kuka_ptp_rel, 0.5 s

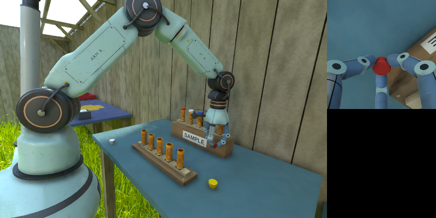R joints 25 31 92 4 50 -41, 475 -224 77, 0 0 -100, 97 24 0, 21, tips 0 -18 146, 16 9 146, -17 10 146. Torso joints 280. Base. Camera -57 -517 346, 64 74 -22, 76 -65 2

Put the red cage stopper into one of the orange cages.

PTP_REL {A1 -4.03, A2 -15.66, A3 20.25, A4 -0.92, A5 -4.76, A6 -11.56}
GRIP(6.1)
